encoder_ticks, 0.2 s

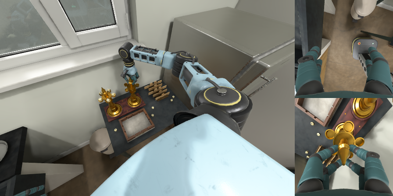R joints 67 47 -69 75 74 -90 2, 550 -313 261, -1 1 -100, 92 40 0, 20, tips 18 -18 131, 19 18 131, -19 6 127, -19 -5 127. L joints -26 65 12 121 63 -89 113, 338 393 210, 0 0 -100, 0 -100 0, 112, tips 19 66 131, 19 -66 131, -19 -66 131, -19 66 131. Torso joints 835. Base. Head -43 55. Camera 106 -49 765, 42 -39 -82, -68 -73 0
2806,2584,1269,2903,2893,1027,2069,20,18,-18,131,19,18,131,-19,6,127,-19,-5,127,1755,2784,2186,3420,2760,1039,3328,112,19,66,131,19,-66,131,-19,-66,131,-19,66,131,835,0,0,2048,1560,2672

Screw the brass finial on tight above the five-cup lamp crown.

2789,2597,1286,2927,2888,1023,2295,5,18,0,124,19,-7,119,-19,-7,121,-19,7,120,1756,2784,2185,3420,2760,1039,3328,112,19,66,131,19,-66,131,-19,-66,131,-19,66,131,835,0,0,2048,1560,2672
